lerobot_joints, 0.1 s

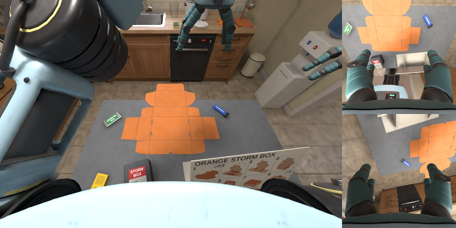R joints 14 120 0 95 127 -96 -77, 379 -450 456, 6 12 -99, 13 98 12, 112, tips 19 -66 131, 19 66 131, -19 66 131, -19 -66 131. L joints 120 -20 -80 30 -75 114 -35, 467 -94 499, 0 0 -100, 0 -100 0, 112, tips 19 66 131, 19 -66 131, -19 -66 131, -19 66 131. Torso joints 836. Base. Head 0 57. Camera 123 -2 662, 54 0 -84, 0 -100 0
{"right_j1.pos": 13.9, "right_j2.pos": 120.1, "right_j3.pos": -0.4, "right_j4.pos": 95.5, "right_j5.pos": 127.4, "right_j6.pos": -96.4, "right_j7.pos": -76.6, "right_grip.pos": 100, "right_thumb_x.pos": 18.6, "right_thumb_y.pos": -65.9, "right_thumb_z.pos": 131.2, "right_index_x.pos": 18.6, "right_index_y.pos": 65.7, "right_index_z.pos": 131.2, "right_middle_x.pos": -18.6, "right_middle_y.pos": 65.7, "right_middle_z.pos": 131.2, "right_ring_x.pos": -18.6, "right_ring_y.pos": -65.7, "right_ring_z.pos": 131.2, "left_j1.pos": 119.7, "left_j2.pos": -19.6, "left_j3.pos": -79.8, "left_j4.pos": 29.6, "left_j5.pos": -74.9, "left_j6.pos": 113.6, "left_j7.pos": -35.0, "left_grip.pos": 100, "left_thumb_x.pos": 18.6, "left_thumb_y.pos": 66.1, "left_thumb_z.pos": 131.0, "left_index_x.pos": 18.6, "left_index_y.pos": -66.1, "left_index_z.pos": 131.0, "left_middle_x.pos": -18.6, "left_middle_y.pos": -66.1, "left_middle_z.pos": 131.0, "left_ring_x.pos": -18.6, "left_ring_y.pos": 66.1, "left_ring_z.pos": 131.0, "t1.pos": 836.0, "forward.pos": 0.0, "left.pos": 0.0, "turn_left.pos": 0.0, "pan.pos": 0.0, "tilt.pos": 57.3}

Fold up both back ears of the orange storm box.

{"right_j1.pos": 25.4, "right_j2.pos": 107.9, "right_j3.pos": -17.1, "right_j4.pos": 94.3, "right_j5.pos": 123.6, "right_j6.pos": -90.7, "right_j7.pos": -74.4, "right_grip.pos": 100, "right_thumb_x.pos": 18.6, "right_thumb_y.pos": -65.8, "right_thumb_z.pos": 131.2, "right_index_x.pos": 18.6, "right_index_y.pos": 65.7, "right_index_z.pos": 131.2, "right_middle_x.pos": -18.6, "right_middle_y.pos": 65.7, "right_middle_z.pos": 131.2, "right_ring_x.pos": -18.6, "right_ring_y.pos": -65.7, "right_ring_z.pos": 131.2, "left_j1.pos": 119.7, "left_j2.pos": -19.6, "left_j3.pos": -79.9, "left_j4.pos": 29.4, "left_j5.pos": -74.9, "left_j6.pos": 113.7, "left_j7.pos": -35.2, "left_grip.pos": 100, "left_thumb_x.pos": 18.6, "left_thumb_y.pos": 66.1, "left_thumb_z.pos": 131.0, "left_index_x.pos": 18.6, "left_index_y.pos": -66.1, "left_index_z.pos": 131.0, "left_middle_x.pos": -18.6, "left_middle_y.pos": -66.1, "left_middle_z.pos": 131.0, "left_ring_x.pos": -18.6, "left_ring_y.pos": 66.1, "left_ring_z.pos": 131.0, "t1.pos": 836.0, "forward.pos": -0.2, "left.pos": 0.1, "turn_left.pos": 0.0, "pan.pos": -0.1, "tilt.pos": 57.3}
